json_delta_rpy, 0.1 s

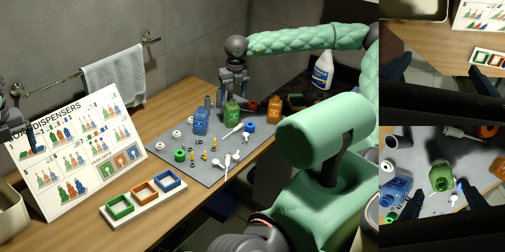R 668 -276 966, 0 0 -100, -36 -93 0, 72. L 598 557 1137, 0 0 -100, 0 -100 0, 110. Camera -268 643 1776, 64 -48 -59, -60 -80 -1

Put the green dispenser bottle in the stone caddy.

{"right": {"position": {"x": -0.1, "y": -0.1, "z": -10.3}}}
